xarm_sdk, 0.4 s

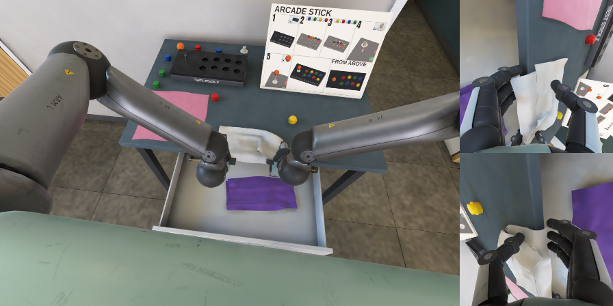R 508 -114 799, 58 0 -82, -82 1 -58, 38, tips 0 -29 145, 23 26 147, 0 26 147, -23 26 147. L 507 87 815, 70 0 -71, 71 -2 70, 48, tips 0 34 145, 23 -31 147, 0 -31 147, -23 -31 146. Base. Head 8 60. Camera 122 9 1477, 49 7 -87, 14 -99 0
right.set_servo_cartesian([508.1, -114.2, 798.9, -144.7, 0.5, -90.4])
right.set_gripper_position(253)
right.move_thumb(0.0, -29.4, 145.3)
right.move_index(23.0, 25.8, 146.7)
right.move_middle(0.0, 25.9, 147.0)
right.move_ring(-23.0, 26.1, 146.9)
left.set_servo_cartesian([507.4, 87.2, 814.7, 135.3, -0.6, 89.4])
left.set_gripper_position(320)
left.move_thumb(0.0, 34.0, 145.2)
left.move_index(23.0, -31.2, 146.9)
left.move_middle(0.0, -31.2, 146.8)
left.move_ring(-23.0, -31.4, 146.5)
base.move(0.0, 0.0, 0.0)
head.move(8.0, 59.9)

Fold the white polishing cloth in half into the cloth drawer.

right.set_servo_cartesian([499.1, -114.0, 798.3, -144.8, 0.5, -90.4])
right.set_gripper_position(239)
right.move_thumb(0.0, -26.6, 144.4)
right.move_index(23.0, 26.2, 147.0)
right.move_middle(0.0, 25.7, 146.8)
right.move_ring(-23.0, 25.9, 146.7)
left.set_servo_cartesian([502.7, 87.3, 821.2, 135.2, -0.7, 89.4])
left.set_gripper_position(216)
left.move_thumb(0.0, 25.3, 145.2)
left.move_index(23.0, -22.2, 146.9)
left.move_middle(0.0, -23.3, 146.8)
left.move_ring(-23.0, -23.5, 146.5)
head.move(7.9, 59.7)
